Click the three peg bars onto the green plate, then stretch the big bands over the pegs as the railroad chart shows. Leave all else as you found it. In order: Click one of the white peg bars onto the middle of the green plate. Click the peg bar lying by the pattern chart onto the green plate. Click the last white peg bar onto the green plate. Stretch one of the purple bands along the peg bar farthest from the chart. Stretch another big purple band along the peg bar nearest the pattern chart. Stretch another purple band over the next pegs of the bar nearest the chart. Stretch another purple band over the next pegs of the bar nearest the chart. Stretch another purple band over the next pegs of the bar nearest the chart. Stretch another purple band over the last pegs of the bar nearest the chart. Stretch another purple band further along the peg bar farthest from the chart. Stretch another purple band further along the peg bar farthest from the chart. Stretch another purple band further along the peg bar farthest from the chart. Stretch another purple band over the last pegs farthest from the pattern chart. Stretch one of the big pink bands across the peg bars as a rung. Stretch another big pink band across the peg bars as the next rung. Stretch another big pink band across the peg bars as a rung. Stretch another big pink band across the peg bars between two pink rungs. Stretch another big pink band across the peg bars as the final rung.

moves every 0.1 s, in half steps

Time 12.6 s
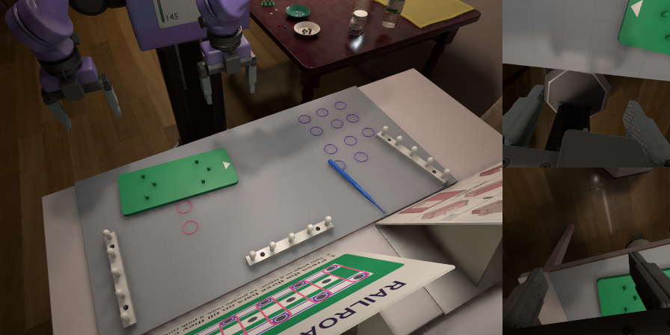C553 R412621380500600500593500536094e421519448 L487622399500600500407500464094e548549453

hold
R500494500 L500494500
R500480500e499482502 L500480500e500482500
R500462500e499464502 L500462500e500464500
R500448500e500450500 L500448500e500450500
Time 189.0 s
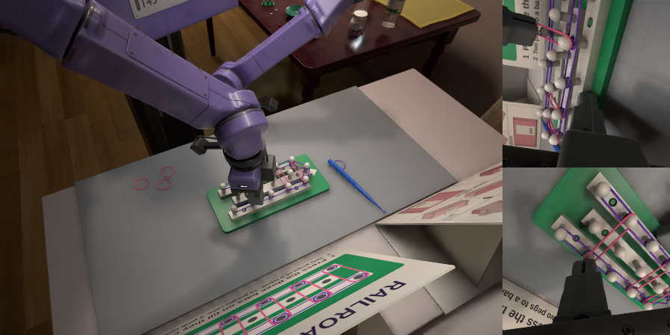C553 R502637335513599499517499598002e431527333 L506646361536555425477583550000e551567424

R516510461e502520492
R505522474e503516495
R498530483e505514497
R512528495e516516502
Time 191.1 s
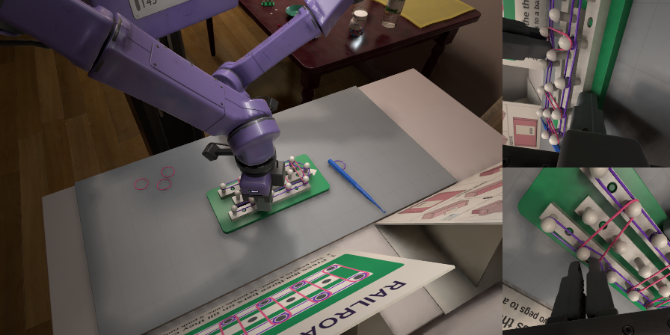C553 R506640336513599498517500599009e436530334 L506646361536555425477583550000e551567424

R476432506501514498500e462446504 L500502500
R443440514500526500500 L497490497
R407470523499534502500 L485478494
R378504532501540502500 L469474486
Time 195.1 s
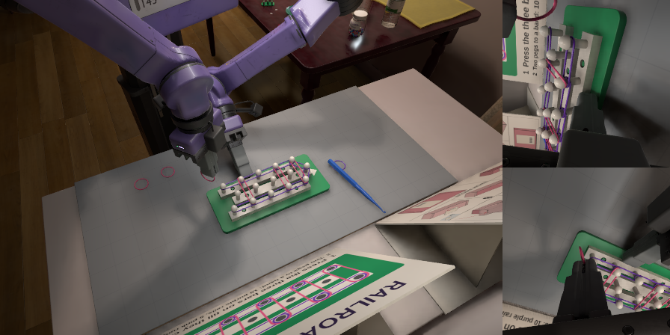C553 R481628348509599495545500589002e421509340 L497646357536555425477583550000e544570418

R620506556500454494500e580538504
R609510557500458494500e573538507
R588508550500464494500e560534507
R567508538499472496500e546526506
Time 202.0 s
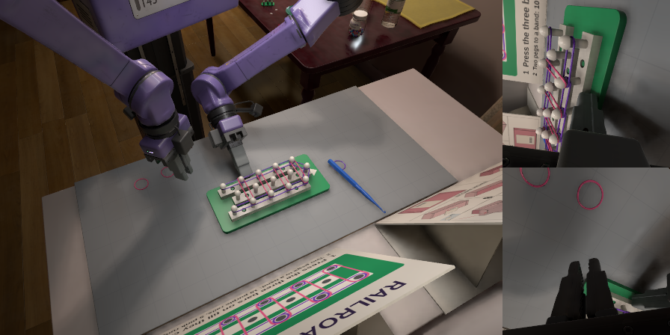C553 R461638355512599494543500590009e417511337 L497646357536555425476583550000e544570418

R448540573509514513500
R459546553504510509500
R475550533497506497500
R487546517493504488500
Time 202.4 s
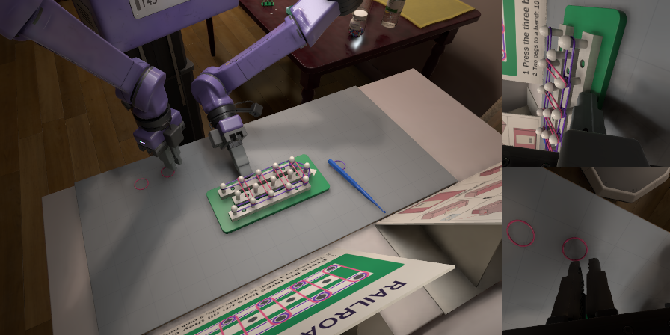C553 R454645365507600496549500587009e422519333 L497646357536555425476583550000e544570418

R496538507
R500526500
hold
hold
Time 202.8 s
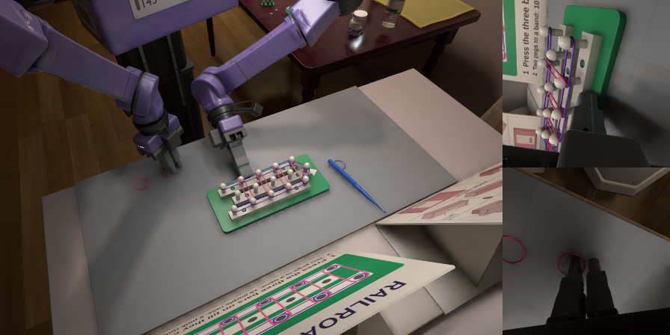C553 R453650367512599493550500587009e420527329 L497646357536555425477583550000e544570418

hold
R501504498500500500497
hold
R501504498500500500497
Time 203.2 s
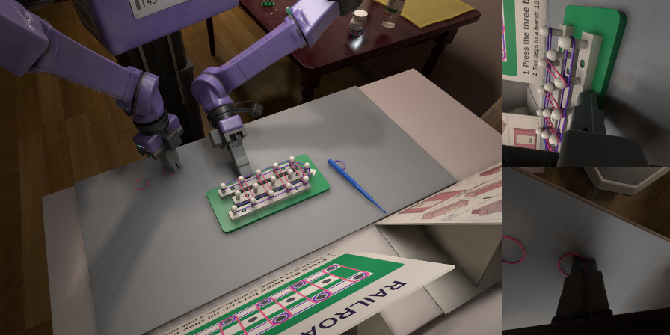C553 R453650367512599493550500587003e421527329 L497646357536555425476583550000e544570418

hold
hold
hold
R499502496502500501500
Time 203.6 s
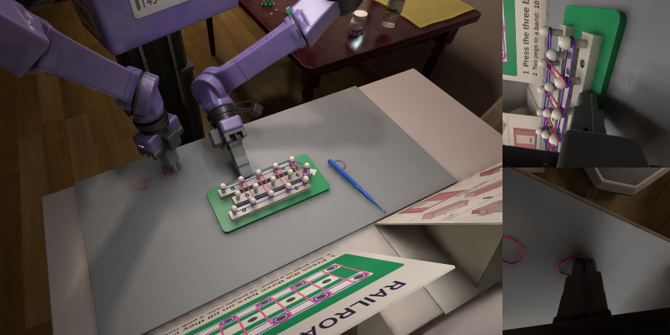C553 R453650367512599493550500587001e421527329 L497646357536555425476583550000e544570418

R496488491506500508505
R493472486511500515500
R490460477512500518500
R485458469511500513500
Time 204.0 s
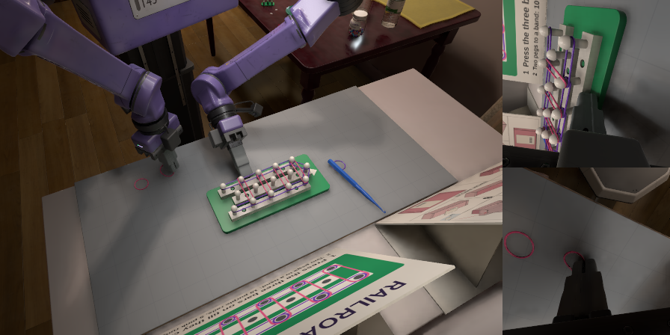C553 R452646365506600497550500587002e422519333 L497646357536555425476583550000e544570418

R480454458512500511500
R483448452511498507500
R524450455506488502500
R574460463500476494500
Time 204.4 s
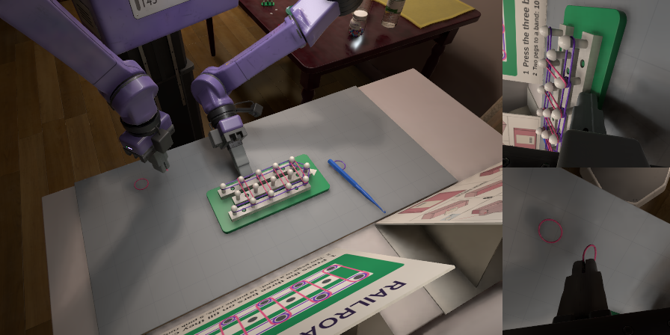C553 R450638358502600503549497587002e418507340 L497646357536555425477583550000e544570418

R616468468495466488500
R632470470493464486500e515518489
R629472472491464485500e518522486
R616474474491468485500
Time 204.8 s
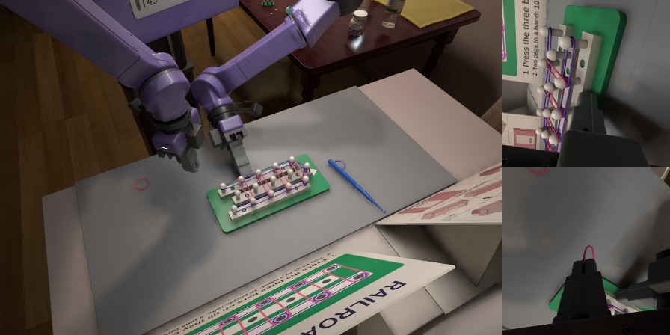C553 R470632354508600500530498595002e420509339 L497646357536555425476583550000e544570418

R592480481493474488500
R568486485496482491500
R540492490497490495500
hold
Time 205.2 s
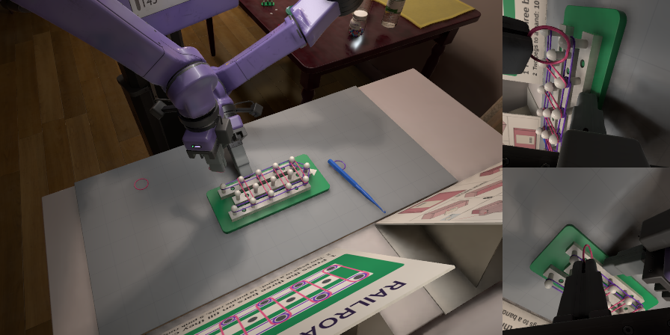C553 R483629351514599498518499598002e423511338 L497646357536555425476583550000e544570418

hold
hold
hold
hold
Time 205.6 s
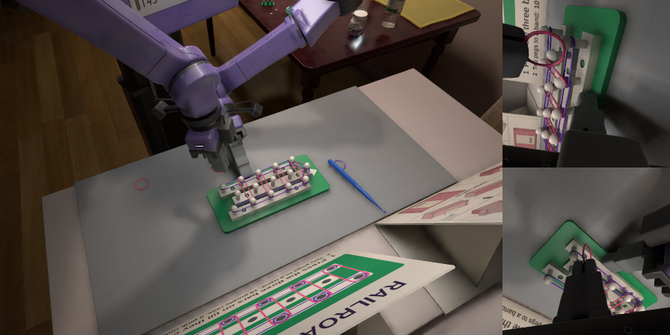C553 R484629351514599498517500598002e423511339 L497646357536555425476583550000e544570418

hold
hold
R499520498
R499536496500498500500
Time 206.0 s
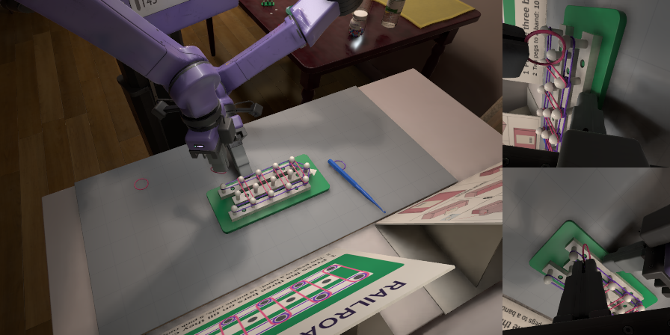C553 R484630351514599498517500598002e424511339 L497646357536555425476583550000e544570418

R505538483
R511526466
R513514458e491526479
R509510457
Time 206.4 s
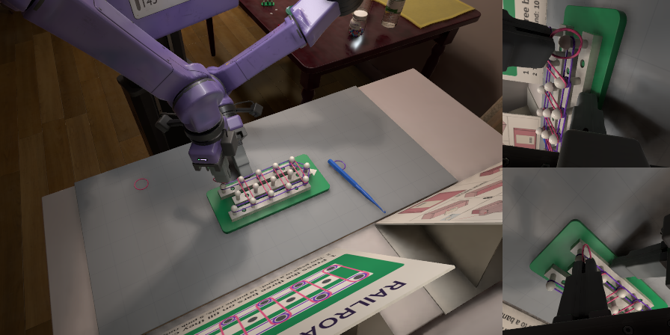C553 R485635347514599498516500599002e426515337 L497646357536555425476583550000e544570418

R511512457
R514514454
R525510443
R534506432
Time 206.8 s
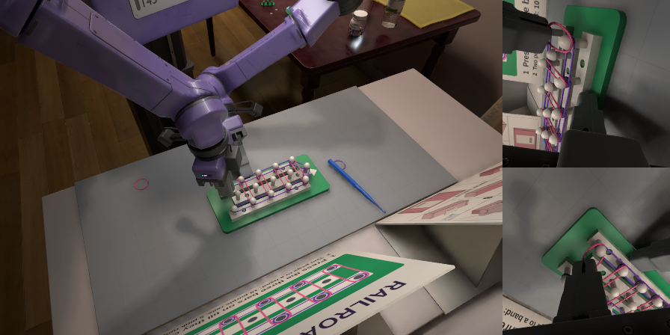C553 R487637340514599498517500599002e424519333 L497646357536555425476583550000e544570418

R540502426e495540480
R540500428e499540481
R529504444
R516510461
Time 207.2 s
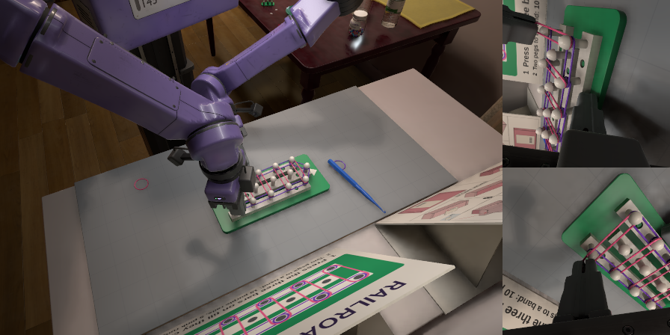C553 R493637329513599499516499599002e424526330 L497646357536555425476583550000e544570418

R502522476
R496530483
R509528496
R527522509
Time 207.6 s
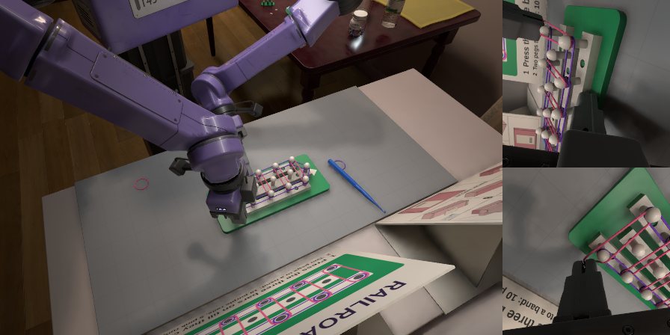C553 R493640327514599499517499599002e425529329 L497646357536555425477583550000e544570418

R535512517
R530508520
R514506516
R501506511
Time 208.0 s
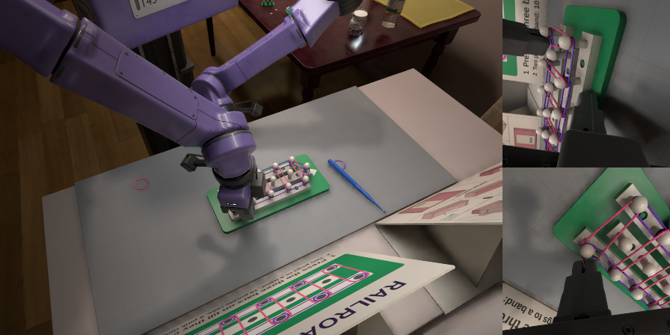C553 R497642331513599498517500599002e430529331 L497646357536555425477583550000e544570418

R497506505
hold
hold
hold
R504504499500500500510
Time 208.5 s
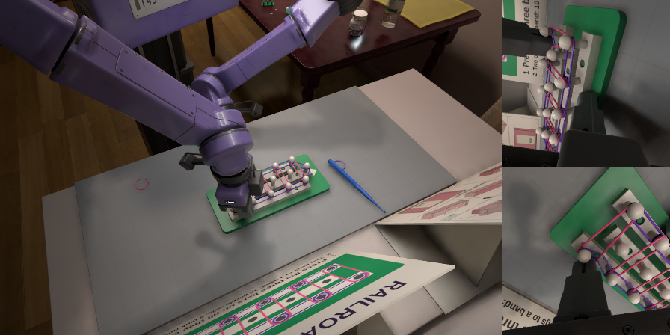C553 R496642331513599498517500599002e430528331 L497646357536555425477583550000e544570418

R504504499500500500508
hold
hold
R502490501e490498497
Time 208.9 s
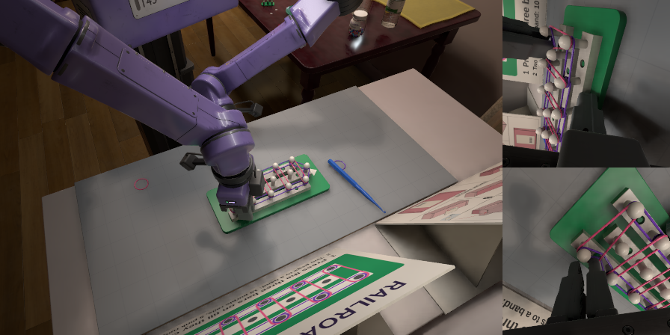C553 R496642331513599498516500599009e430528332 L497646357536555425477583550000e544570418

R502470501
R502446499 L499508502
R502424499 L496496507
R500428500 L495474513
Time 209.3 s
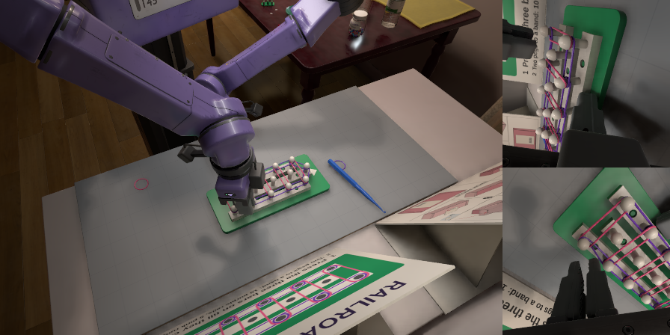C553 R497635331514599498517500599009e427524332 L497646357536556425476583551000e544570418

R499452502 L490448522e516478508
L490426524e520474511
L490424524e518474511
L494440517e513478507
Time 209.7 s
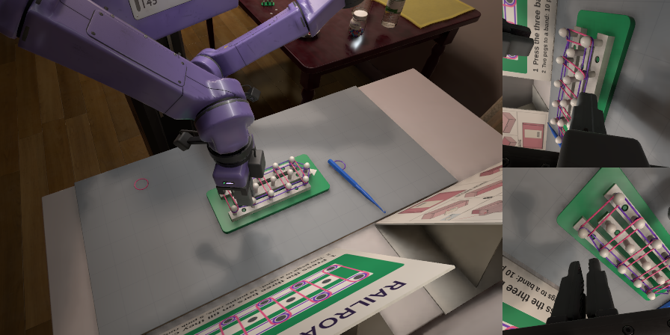C553 R497629331514599498516500599009e424521333 L495636360535557426476582552000e548566420

L496466509e507488504
hold
hold
hold
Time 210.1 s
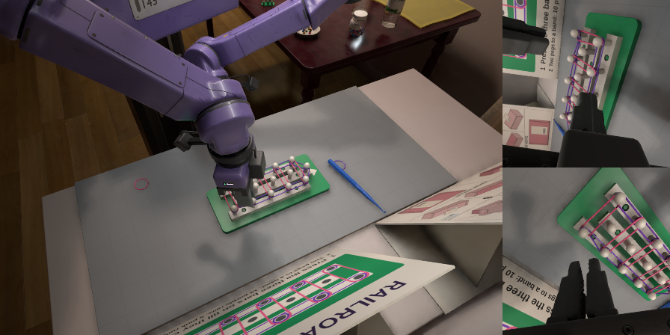C553 R497629331513599498516500599009e424521333 L494632362535557426476582552000e549564420

hold
hold
hold
L500500500
R499500502
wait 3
R477492510500500500540 L527494507505500503540
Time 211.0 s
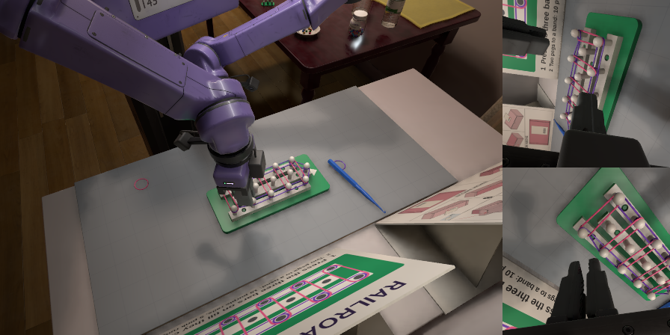C553 R497629331513599498516500599009e424521333 L494632362535557426476582552000e549564420

R451486520501500502540 L554486516511500505540
R423478534501502502540e441464505 L588478527516500508540e569434570
R406474542501500504521e430458509 L605474534520500509530e577426594
R395470547501500504500e418456514 L618470537524500510500e577422615
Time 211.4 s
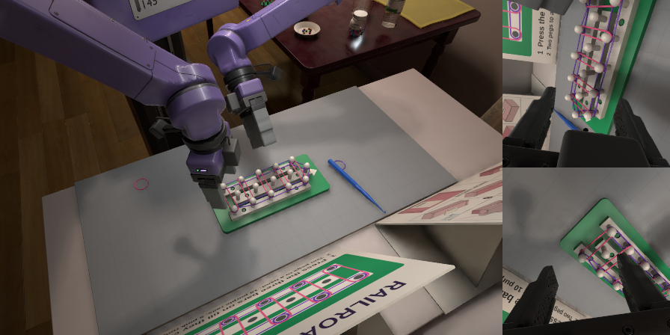C553 R484625337512599498517500599070e416516334 L509628366532566432472575559070e558555430

R391470546500500506500e414456519 L622468538526500511500e568424627
R398472544 L624468539526500511500
R407476538500500506500 L622468538526498513500
R428482531 L613470534522498512500
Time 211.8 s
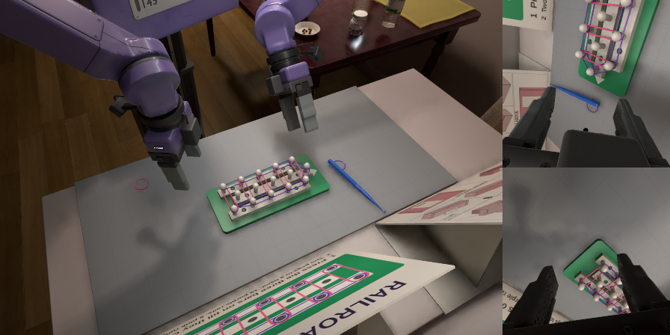C553 R467620344510599498517500599070e402509337 L529623372528577443467564570070e568543452

R446486523501500504500 L600474530520500511500
R467492514 L581480523516500508500
L561486518513500505500e504490557
L537490510
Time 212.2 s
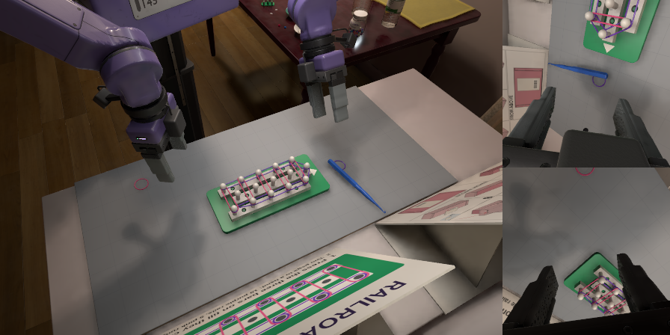C553 R462619346509600498517500599070e396507339 L543619376524583450464555575070e570538467

hold
hold
hold
hold
R500500500500500500460
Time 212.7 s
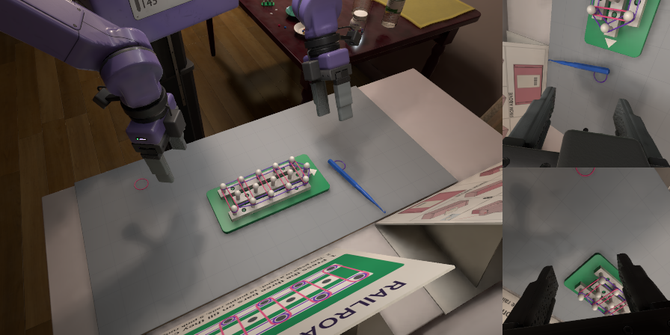C553 R462619346508600499517500599070e396507339 L544619377524584451464555576070e570538469

R500500500500500500460
R500500500500500500460
R500500500500500500470
hold
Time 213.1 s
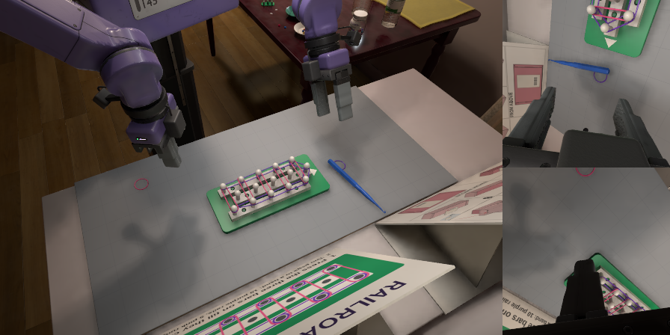C553 R462619346508600499517500599000e396507339 L544619377524584451464555576070e570538469

hold
R511504499502508501500
R528512497501522502500e541502494
R546520498503536503500
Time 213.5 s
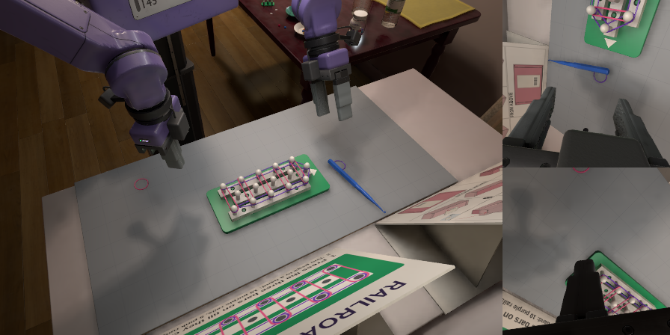C553 R464620346508600499524499597000e399507339 L544619377524584451464555576070e570538469

R556524498503544503500
R563526498505548503500
R563526498503548503500
R561526497503548503500
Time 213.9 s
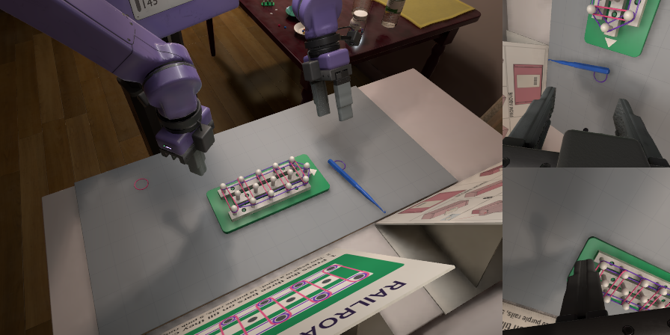C553 R474625345505600499549498587000e414507339 L544619377524584451464555576070e570538469

R561524497503548503500
R561524497503550503500e573518507
R561524497503550503500e570522508
R561526497501550502500e567524511
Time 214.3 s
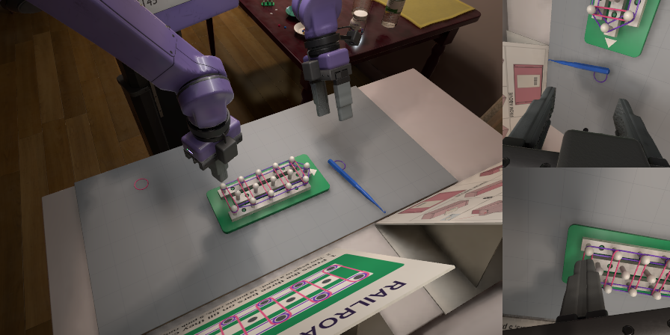C553 R485629345502600500572498569000e427510341 L544619377524584451464555576070e570538469

R561526497501548502500
R559526497501546502500
R555522496501542502500
R542518498499534502500
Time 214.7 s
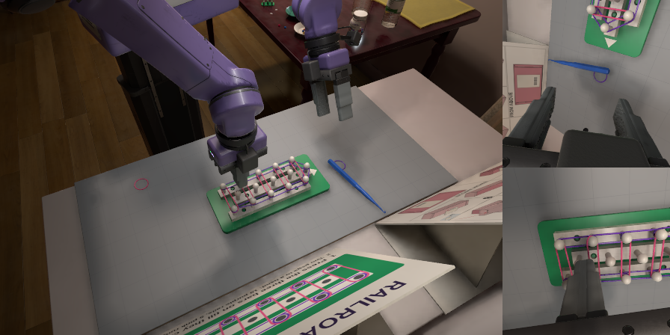C553 R494633344500600501588499548000e437515343 L544619377524584451464555576070e570538469

R525510500499520502500
hold
hold
hold
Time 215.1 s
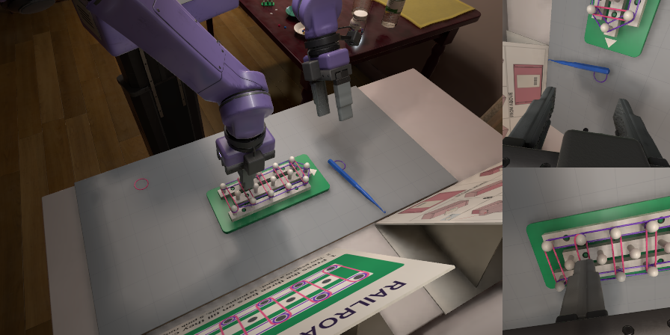C553 R497634344500600500591500542000e441516345 L544619377524584451464555576070e570538469

hold
hold
R499510498
R499520498
R499528498
